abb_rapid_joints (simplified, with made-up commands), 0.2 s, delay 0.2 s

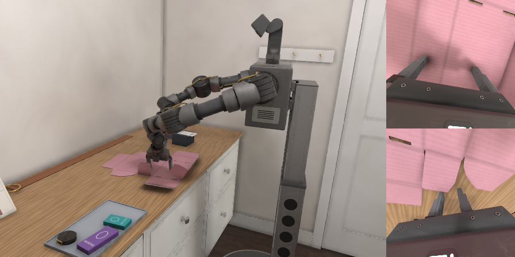R joints 80 -4 -124 40 -62 6 23, 650 -145 45, 13 -16 -98, 88 47 4, 32. L joints 66 15 -91 63 -58 -3 44, 567 74 17, 1 -34 -94, -100 -1 0, 110. Torso joints 875. Base. Camera -20 1547 708, 26 -92 -28, -96 -28 4
T_ROB_R: MoveAbsJ [79.6,-3.8,-124.5,40.3,-61.9,6.1,23.4], v10, fine, tool0;
T_ROB_R: g_MoveTo 31.6;
T_ROB_L: MoveAbsJ [66.1,15.0,-91.4,63.3,-58.0,-2.7,44.3], v10, fine, tool0;
T_ROB_L: g_MoveTo 109.7;
Set_torso [875.3];
Set_base [0.0,0.0,0.0];

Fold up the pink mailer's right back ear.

T_ROB_R: MoveAbsJ [81.5,-1.4,-122.5,43.8,-62.6,5.8,23.5], v80, fine, tool0;
T_ROB_R: g_MoveTo 30.1;
T_ROB_L: MoveAbsJ [65.2,14.1,-92.1,61.2,-56.6,-2.6,43.1], v50, fine, tool0;
T_ROB_L: g_MoveTo 109.2;
Set_torso [874.1];
Set_base [0.0,0.0,0.1];
